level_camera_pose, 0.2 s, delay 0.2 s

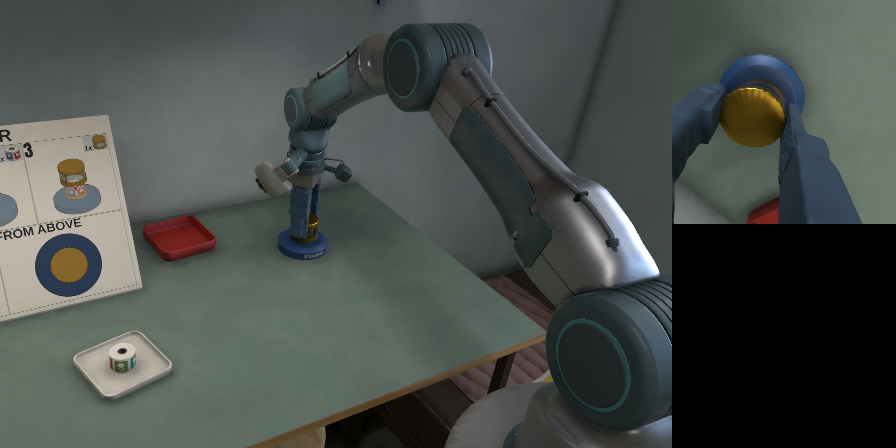R 1 661 1119, 0 100 0, -29 0 -96, 55. Base. Camera 1553, 5 50 87, 99 -11 0
R500665530500600500471500404055 B500500500

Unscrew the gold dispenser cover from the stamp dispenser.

R506665531500600500559499419045
